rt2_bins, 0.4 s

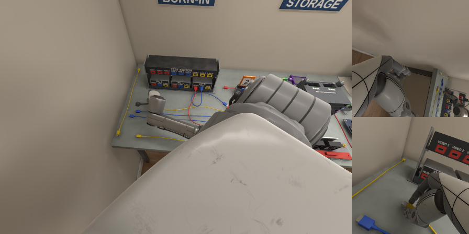R 589 -332 26, 31 11 -94, 66 -74 13, 0, tips 18 47 131, 15 78 136, 7 48 69, -11 45 62. L 206 228 51, 33 -93 15, -67 -11 74, 104, tips 9 10 133, 25 -112 135, 6 -113 135, -11 -113 131. Base. Head -47 59. Camera 98 -49 751, 36 -38 -85, -73 -69 0

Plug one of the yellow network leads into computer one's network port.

0 122 114 134 137 153 117 235 128 128 127 128 123 127 128 128 131 128 128 130 128 128 128 128 128 128 0 128 128 128 128 128 128 128 128 128 128 128 128 128 128 128 128 128
